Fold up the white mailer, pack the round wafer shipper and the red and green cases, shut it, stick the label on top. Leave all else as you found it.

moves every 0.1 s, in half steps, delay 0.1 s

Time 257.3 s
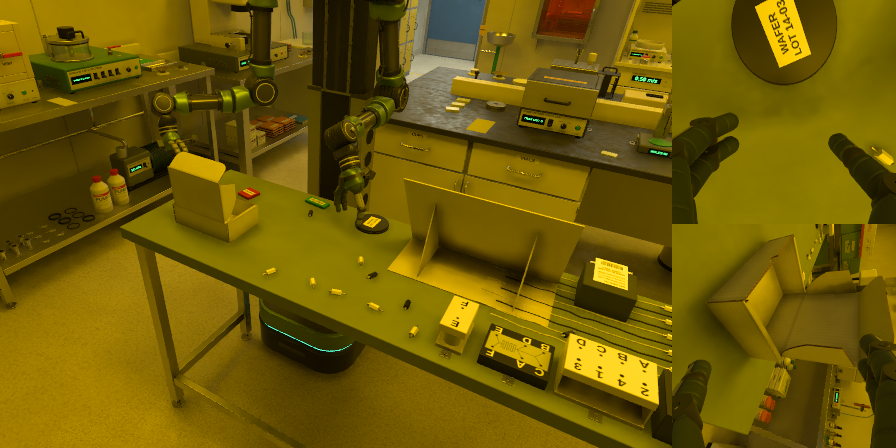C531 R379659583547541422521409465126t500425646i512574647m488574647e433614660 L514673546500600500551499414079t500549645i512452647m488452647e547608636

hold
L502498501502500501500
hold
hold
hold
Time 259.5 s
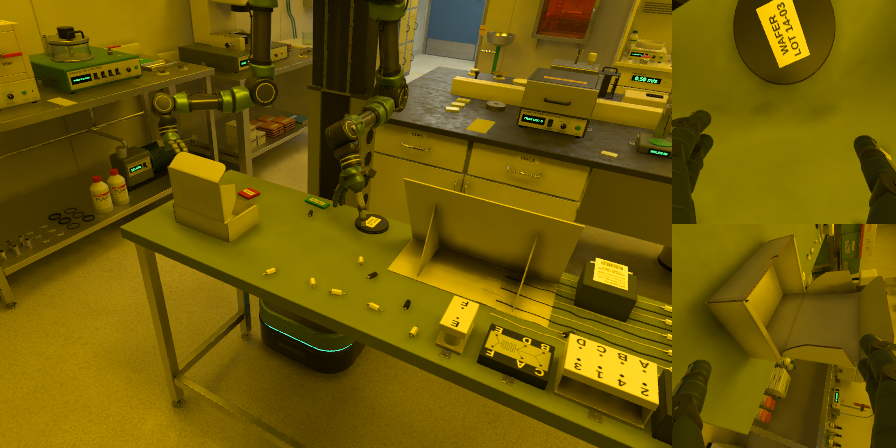C531 R379659583547541422521409465126t500425646i512574647m488574647e433614660 L514672546500600500551500414126t500573646i512429647m488429647e547608636

L522498518495456503500
L525498517493454502500
L526498519494452501500
L526500519494454501500
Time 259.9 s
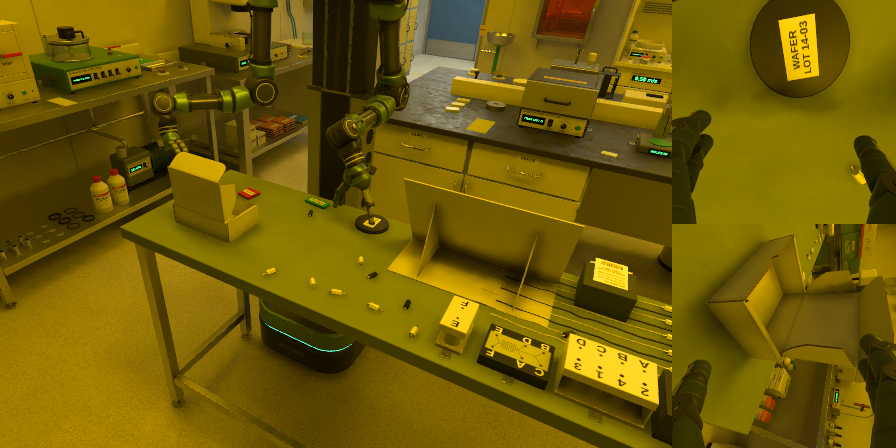C531 R379659583547541422521409465126t500425646i512574647m488574647e433614660 L518672548499600496572498430126t500573646i512429647m488429647e548607637

L525500517496454502500
L525500517496454502500
L523498519495454503500
L523498519493454502500
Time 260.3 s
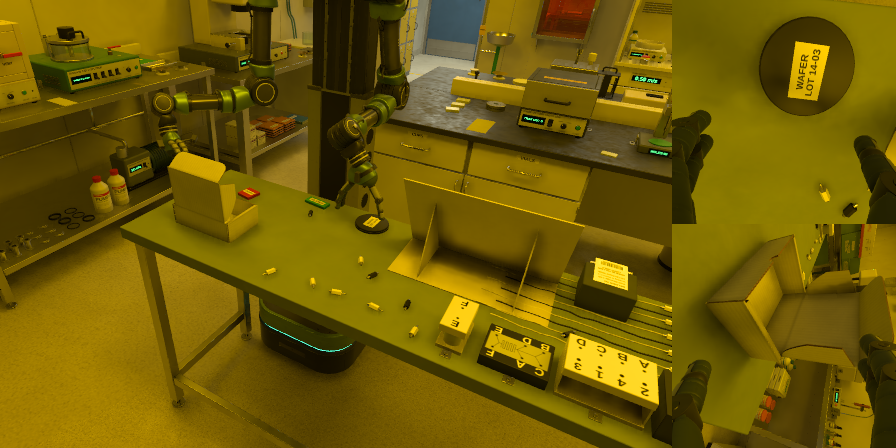C531 R379659583547541422521409465126t500425646i512574647m488574647e433614660 L523672552499600493590498457126t500573646i512429647m488429647e548607639

L523500519494454501500
L523500519496454502500
L523500519496454502500
L523500519496454502500
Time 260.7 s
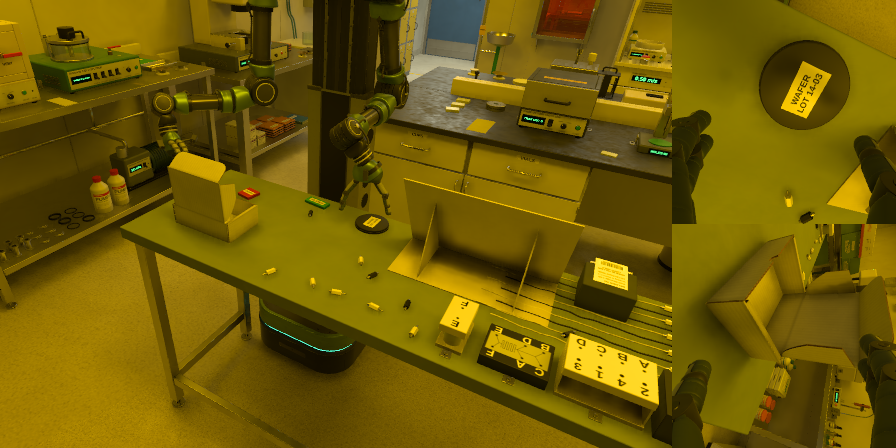C531 R379659583547541422521409465126t500425646i512574647m488574647e433614660 L527672555500599489599498485126t500573646i512429647m488429647e548606640

L523500519496454502500
L523500519494454501500
L523500519493454502500
L522504518493456502500
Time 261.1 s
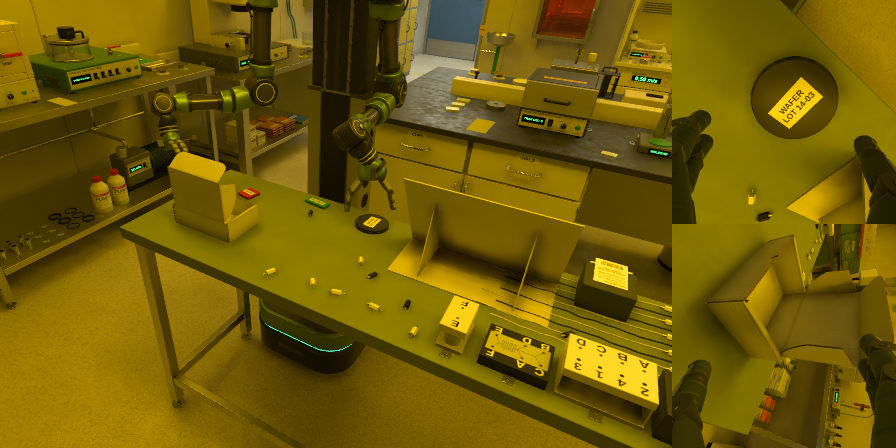C531 R379659583547541422521409465126t500425646i512574647m488574647e433614660 L531672558503599486599499514126t500573646i512429647m488429647e546606642

L516526513496470502500
L508550506
L503566503500496500500
L502564501
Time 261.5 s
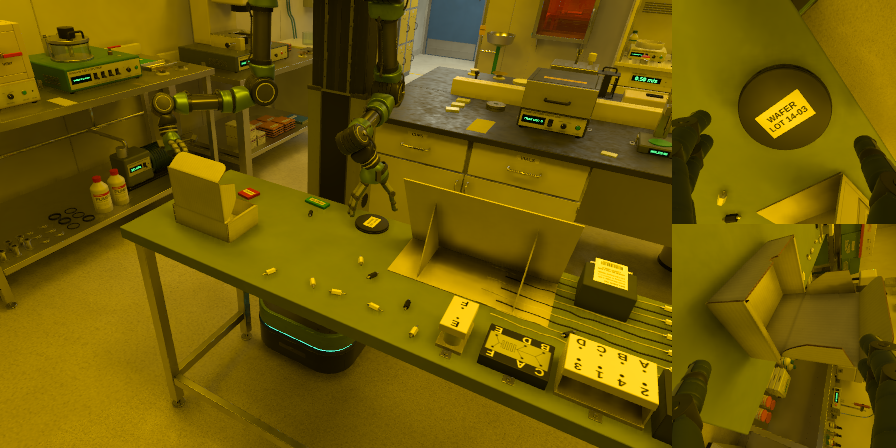C531 R379659583547541422521409465126t500425646i512574647m488574647e433614660 L533680559504599484596500527126t500573646i512429647m488429647e545606641

L500554500
L502538501
L502522501
hold
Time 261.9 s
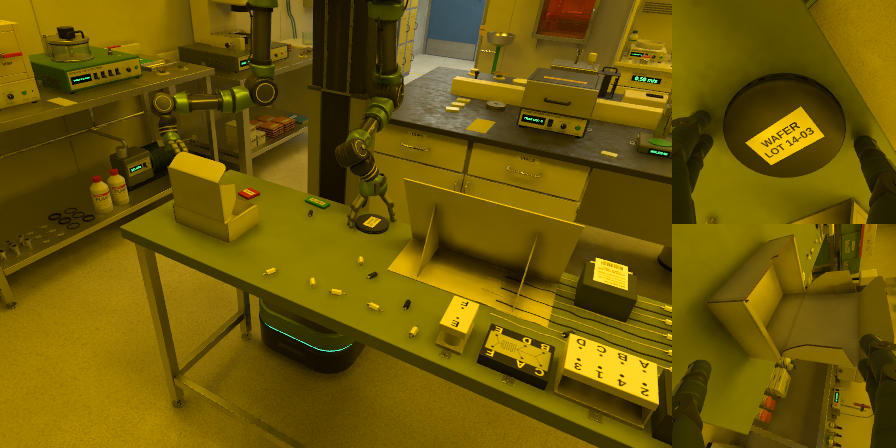C531 R379659583547541422521409465126t500425646i512574647m488574647e433614660 L533687559504599484596500527126t500573646i512428647m488429647e544607640

Lt500496500i500504500m500504500
Lt500489500i500512500m500511500
Lt500489500m500511500
L502502501501500498500t500489500i500515501m500510499
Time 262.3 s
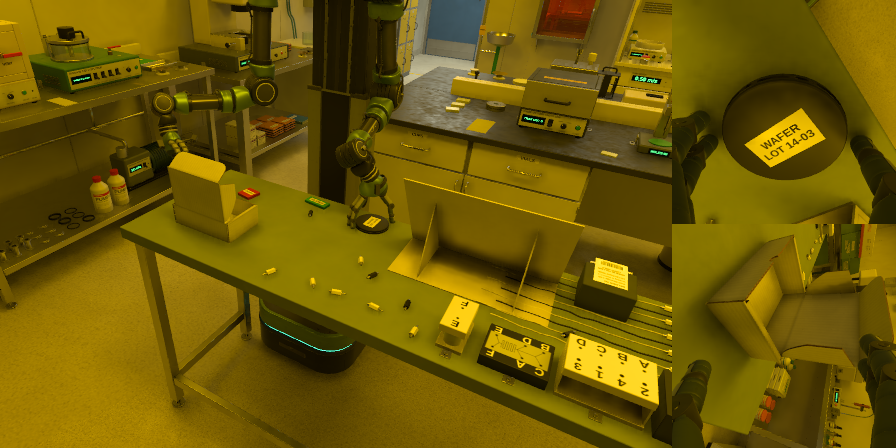C531 R379659583547541422521409465126t500425646i512574647m488574647e433614660 L533687559504599484596501527113t500565646i512432645m488438647e544607640

Lt500488500i500516501m500510499
Lt500488500i500516502m500511500
Lt500501500i500516501m500499500
Lt500497501i500505502m500505501
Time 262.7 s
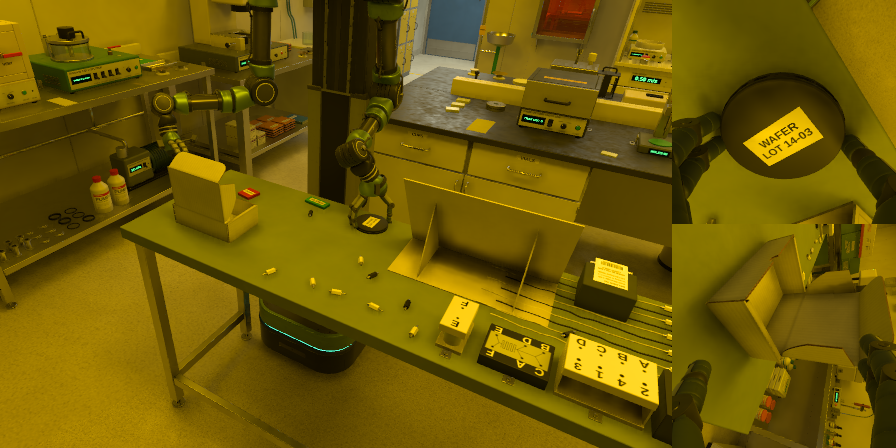C531 R379659583547541422521409465126t500425646i512574647m488574647e433614660 L533687559503599484596501527102t500560645i512439645m488442646e544607640

Lt500494501i500506502m500507501
Li500504502
Lt500492501i500506502m500507501
L502498501
L502488501
L502466501
L502444501
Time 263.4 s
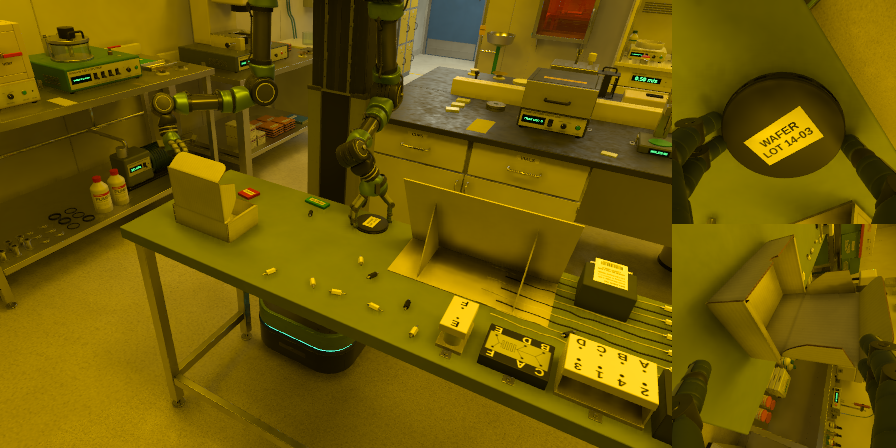C531 R379659583547541422521409465126t500425646i512574647m488574647e433614660 L533686559504599485596500527100t500559645i512440646m488443647e544607640

L502430501
L502430501
L502450501
hold
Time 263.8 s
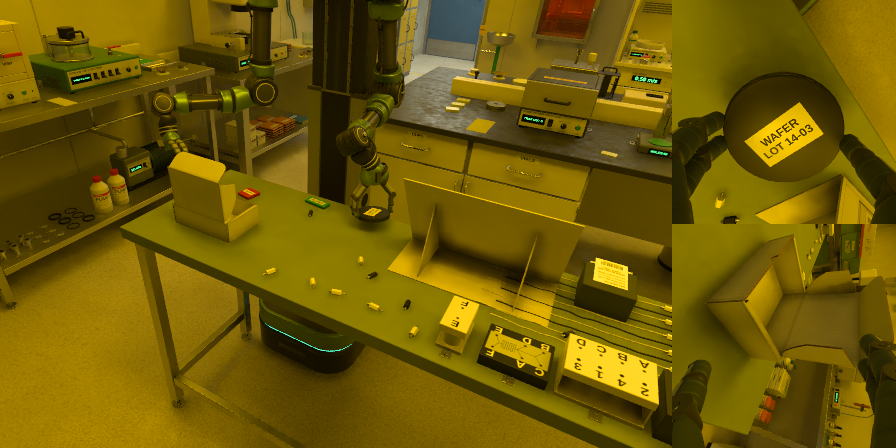C531 R379659583547541422521409465126t500425646i512574647m488574647e433614660 L533676559504599485596500527099t500558645i512441647m488443647e545606642

Li500503500m500507501
hold
hold
hold
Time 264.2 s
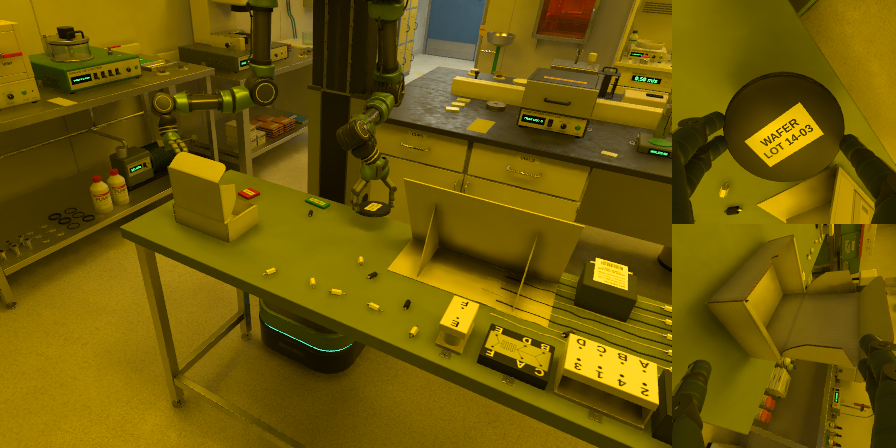C531 R379659583547541422521409465126t500425646i512574647m488574647e433614660 L533673559504599485596500527099t500558645i512441646m488443647e545606642

R476498517 L465498495500512503500
R450498529 L431496490502524504500
R432500540 L405494484501534506500
R433500538 L400494483501536506500
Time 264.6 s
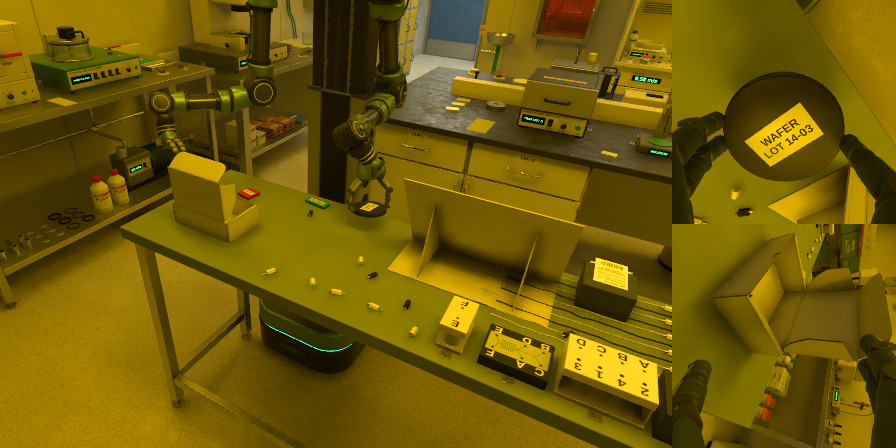C531 R373658587547541421521409465126t500425646i512574647m488574647e429614659 L525672558502599485598501518099t500558645i512441646m488443647e549607637

R453500526 L397494484501536506500
R477498515 L398494486501536506500
L398492489500536503500
L399490490500536503500
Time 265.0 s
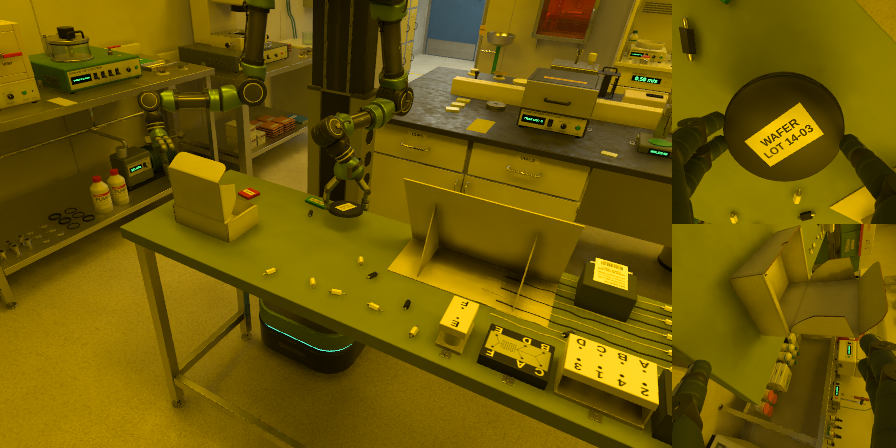C531 R365659591547541422521409465126t500425646i512574647m488574647e424613657 L506671555496599485600504496099t500558645i512441646m488443647e549610626

L398490492499534502500
L399490495499534502500
L396492498497532500500
L396490501497532500500
